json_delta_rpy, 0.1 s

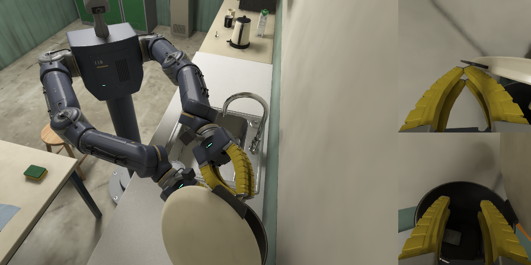R 978 50 1280, 87 38 -31, 40 -92 0, 62. L 1020 70 1479, 99 -11 -1, -9 -76 -65, 0. Camera 1158 -120 1897, -58 34 -74, 46 89 5

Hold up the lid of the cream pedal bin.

{"right": {"position": {"x": -10.6, "y": -2.0, "z": 9.5}, "rotation": {"roll": 0.8, "pitch": -1.2, "yaw": 2.6}}}
